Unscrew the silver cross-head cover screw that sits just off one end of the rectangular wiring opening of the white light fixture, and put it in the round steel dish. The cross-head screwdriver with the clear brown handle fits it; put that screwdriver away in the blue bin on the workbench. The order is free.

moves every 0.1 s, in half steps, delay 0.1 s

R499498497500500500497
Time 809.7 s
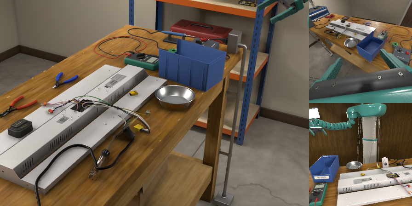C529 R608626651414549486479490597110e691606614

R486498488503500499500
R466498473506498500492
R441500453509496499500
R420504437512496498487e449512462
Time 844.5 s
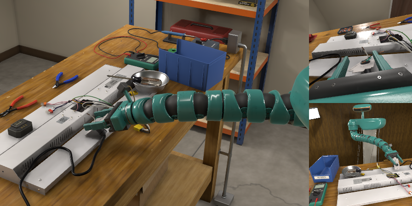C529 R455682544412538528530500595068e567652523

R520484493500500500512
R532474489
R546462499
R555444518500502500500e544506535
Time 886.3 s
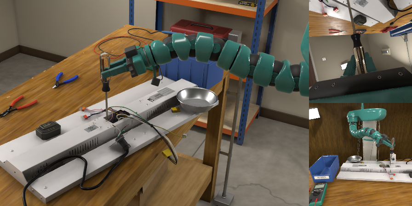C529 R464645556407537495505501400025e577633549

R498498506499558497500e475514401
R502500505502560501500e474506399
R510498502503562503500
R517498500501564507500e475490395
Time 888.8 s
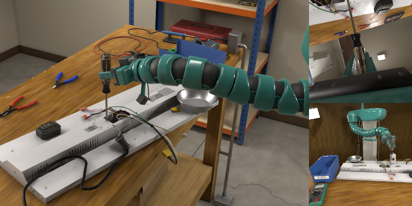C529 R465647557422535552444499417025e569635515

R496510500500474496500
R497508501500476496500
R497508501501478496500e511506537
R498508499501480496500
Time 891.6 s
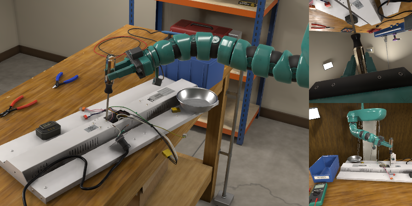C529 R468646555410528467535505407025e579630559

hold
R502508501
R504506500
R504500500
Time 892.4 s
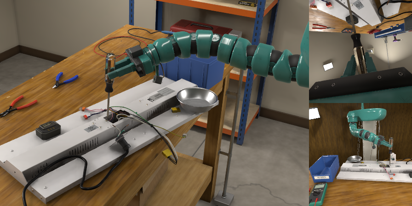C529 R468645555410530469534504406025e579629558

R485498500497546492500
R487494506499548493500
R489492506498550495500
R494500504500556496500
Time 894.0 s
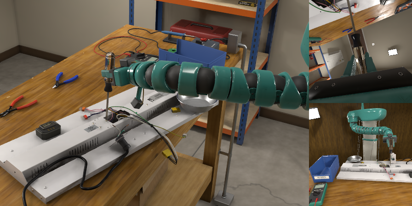C529 R468645557434530569427495432025e566628506

R503504499
R503510499
R503512499
R498508499501494498500
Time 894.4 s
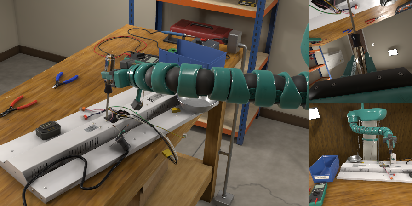C529 R468647557434529569427495432025e566629506

R496508500500488496500
R491508501499480493500
R489508500501476492500
R489508500501472492500
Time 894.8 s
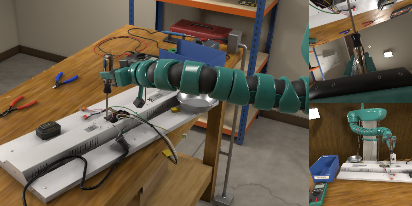C529 R467646557428532561434497425025e567632509

R489508500501472492500
R490508503500472494500
R494508500500474496500
R496508500500474496500
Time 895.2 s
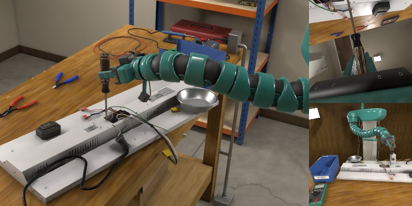C529 R464647557419536547450500413025e570635519

R496508499501476496500
R496508499501478496500
R498508499501480498500
R498508499501480498500
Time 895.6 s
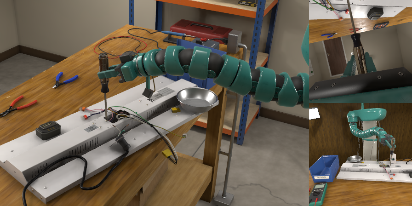C529 R463647557413537533465500406025e573635528

R499508497501480498500e511490541
R499508497501480496500e511486537
R500508496501482498500e510480539
R501508496501482498500e512474539
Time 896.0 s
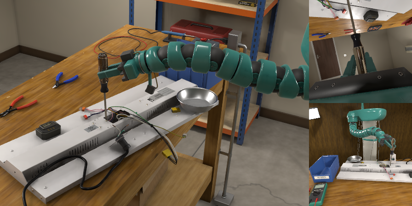C529 R463647557410537521478500403025e575633536

R504508495501482498500e511470543
R502508494501480498500e509464542
R504508495501482498500e508462538
R507510499500484496500e504484532
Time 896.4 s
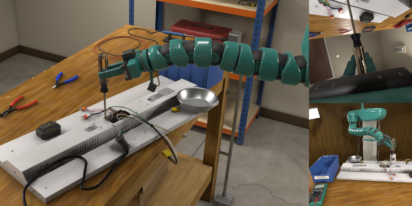C529 R463646557407536509490500400025e578628544

R507510499501482496500
R504510495501482498500
R505508493502482501500
R506508491504480501500
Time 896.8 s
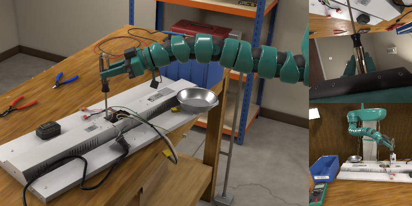C529 R464646557407536498502499400025e578628549

R507510492503480503500
R507510492503478503500
R508510490503476503500
R510510491505476504500
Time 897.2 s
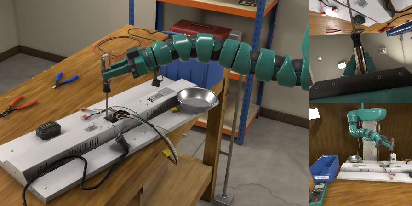C529 R465646556407533484517501401025e579632553

R511510489504474506500
R510510491504476506500
R507510492505482504500
R506510491504490501500
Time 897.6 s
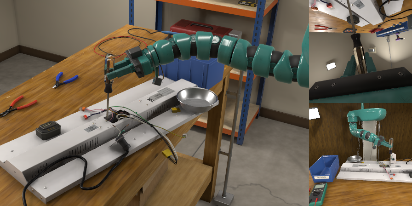C529 R467646555409529469533504406025e579630558

R502508494
hold
hold
R503506497
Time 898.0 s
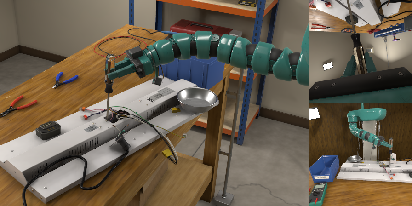C529 R468646555410528467536505407025e579629559

R505504498
R505496498
R501490496501502496500
R490488498499516493500
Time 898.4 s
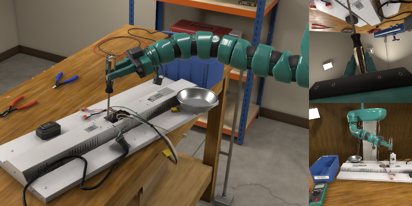C529 R468646555410529467536505407025e579631559

R482496501497532490500
R482498501497542490500
R486496503497546492500
R489494506496550494500
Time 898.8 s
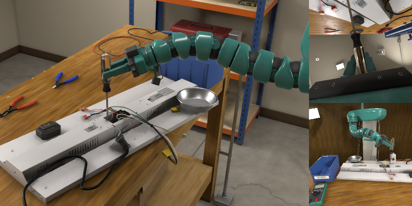C529 R465646556407535488514501401025e578632552

R491498505498554495500
R497500503501558498500e474518399
R503498503502562501500
R510496502502562505500e477498398
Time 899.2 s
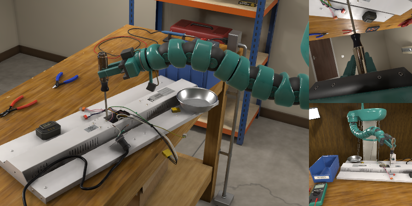C529 R463646558410538523475500403025e574636534

R518494499503562508500e478488400
R522496498502560512500e476474404
R524494499501552513500
R524496495502540512500
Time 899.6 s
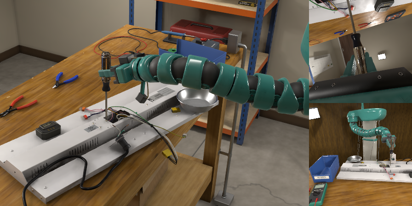C529 R466645558426532559437498422025e569634514

R517496496501524507500
hold
hold
hold
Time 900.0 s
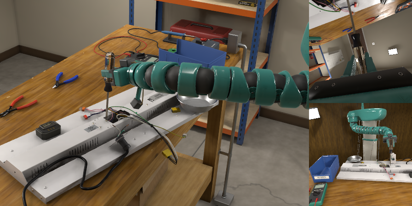C529 R468645557434529569427496432025e566627505

hold
hold
R503498497
R502498494
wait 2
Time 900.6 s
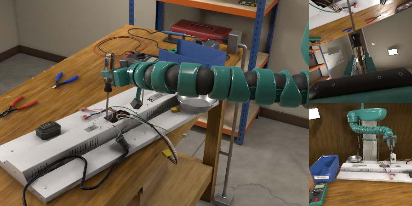C529 R468645557434529569427496432025e566627505

hold
R504500500
R504504500501500503500
R503510499
R503512499
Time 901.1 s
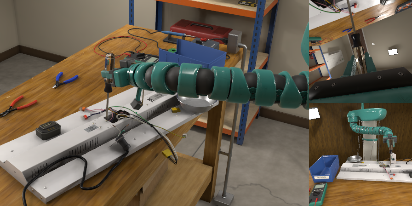C529 R468646557434529569427495432025e566628505

R500510500499494497500
R496510500500488494500
R491510501499480491500
R489510500500476489500
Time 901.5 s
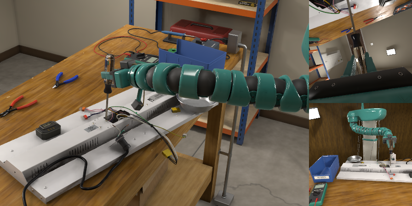C529 R467646557431529566430496429025e567631507

R488510502499474491500
R490510503501472492500
R493510501500472494500
R493510501500474494500
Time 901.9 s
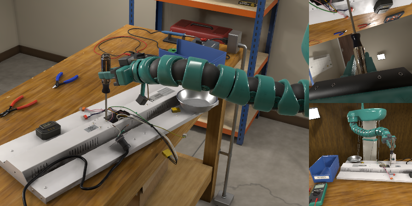C529 R465646557422534552444499417025e569636515

R494510500500476494500
R496510500501476496500
R497508501501478496500
R497508501501480498500e508504538
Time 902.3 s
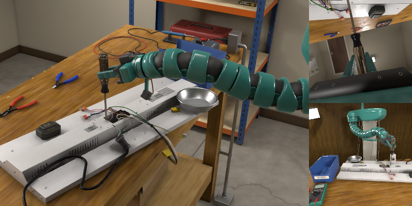C529 R463646557415536538460500409025e572637524

R498510499501480496500e509500536
R498510499501480498500e508500538
R500510500501482498500
R500510500501482498500
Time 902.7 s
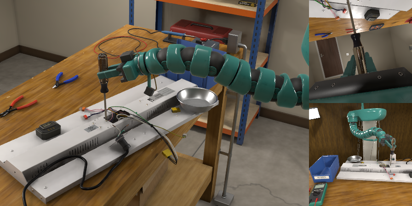C529 R463646557410536525473500404025e574637532

R501510498501482496500
R501510498501482498500
R503508497501482498500
R503510497501482498500
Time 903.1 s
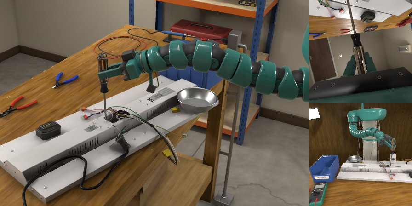C529 R463646557408536514485499401025e576634539

R504510495501482498500
R506510496503482499500
R507510499501482496500
R507510499501482496500
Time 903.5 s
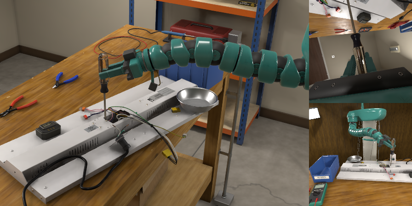C529 R463646556406534502498499400025e578630547

R508510497503480499500
R509510495504480500500
R509510493504478501500
R509510493504478501500
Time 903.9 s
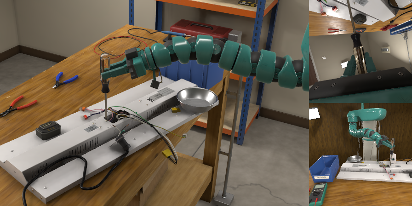C529 R464646556406532489511500401025e579632552

R509510493506476502500
R512510492507474503500
R512512492505476504500
R510510496506482502500
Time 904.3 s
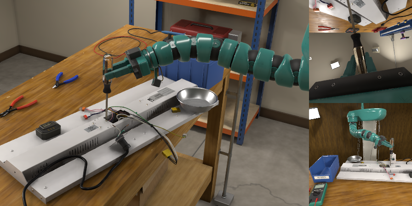C529 R466646555408529474528503404025e579632556

R506510496504490500500
hold
hold
hold
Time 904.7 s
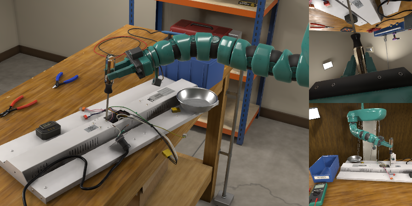C529 R468646555410527467536505407025e579630559

hold
R504506500
R506504500
R506496500
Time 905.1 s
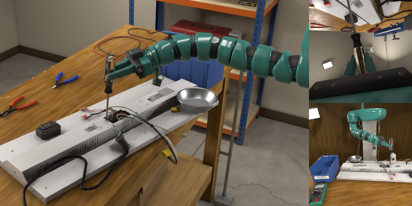C529 R468646555409527467536505407025e579631559

R503490499501502496500
R491488501499516493500
R482496501497532490500
R481498499497542492500
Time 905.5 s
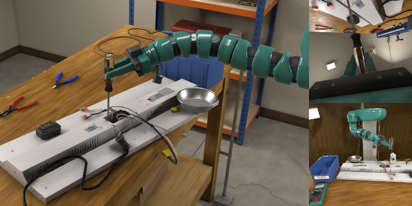C529 R467645556409531474529503404025e579630558

R484494502497546492500
R487494506496550494500
R491500505498554495500
R498498506501558498500
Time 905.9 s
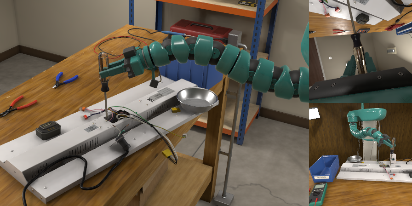C529 R463646556407537504496500400025e576635544

R503496503502562501500e477502398
R510494502502562505500
R517492500503560510500e480492401
R522494498503558510500e478474400
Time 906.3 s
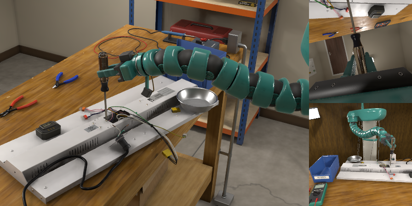C529 R463646557416535541456500410025e571637524

R525494497502552512500e480460412
R526496495501544513500e481454434
R519496497501526509500e488466465
Re494482487
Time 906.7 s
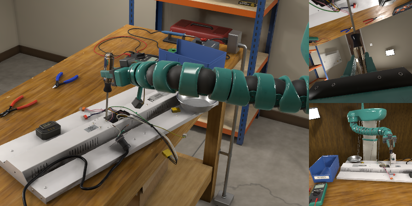C529 R468645557432528568428496430025e567631507

R504498500500502500500
hold
R503496499
hold
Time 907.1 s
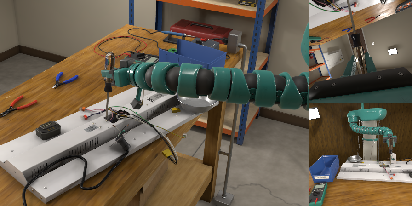C529 R468645557433528569427496432025e566628505

R503496497
hold
hold
R503500499
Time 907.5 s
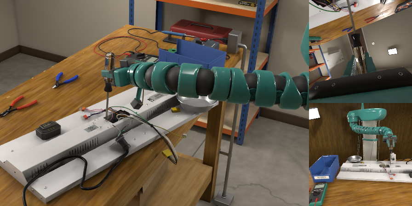C529 R468645557433528569427496432025e566628505

R503504499
R503510499
R503512499
R501510498501494498500
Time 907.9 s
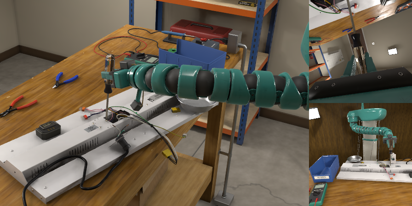C529 R468646557433528569427496432025e566629505

R496510500500488496500
R491510501499480493500
R488510502499476491500
R489510500499474491500
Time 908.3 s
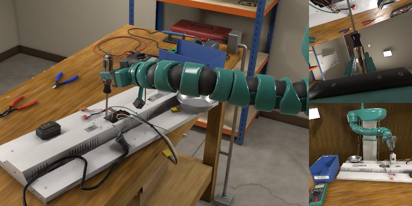C529 R466646557427530562435497424025e567632507

R490510503499474491500
R491510501500472494500
R493510501500474494500
R496510500501474496500
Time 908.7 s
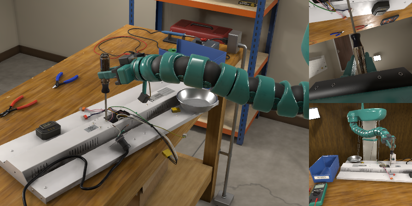C529 R464646557419535547450499413025e570636516

R496510500501476496500
R497508501501478496500
R497508501501480496500
R499510502501480498500
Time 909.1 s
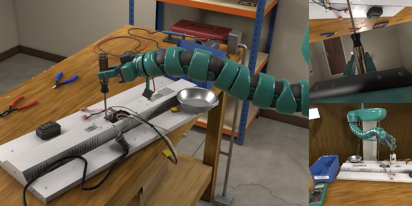C529 R463646557413536533465500406025e572638525

R500510500501480498500
R500510500501482498500
R501510498501482496500
R501510498501482496500
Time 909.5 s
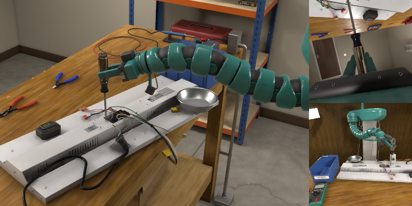C529 R463646557409536521477499403025e574638532

R503510499501482498500
R503510497501482498500
R503510497503482499500
R503510497503482499500e512474544
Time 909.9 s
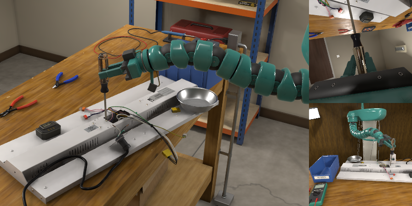C529 R463646557407535509490499401025e576636540

R503510497501482498500e511470543
R505510498501482496500e507472537
R508510497503482499500e509484532
R509510495503480499500e505498526
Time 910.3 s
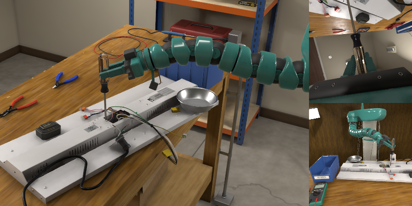C529 R463646556406534498502499400025e578632548

R509510495503480499500
R507510492504478500500
R509510493504476501500
R511510494506476502500
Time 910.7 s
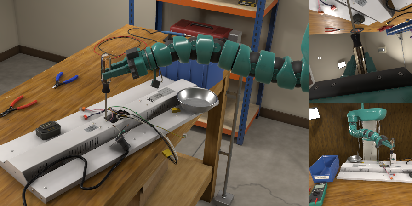C529 R465646556406531484517501401025e579633553

R514510493506476502500
R511512494506478502500
R510510496504482501500
R506510496504490500500
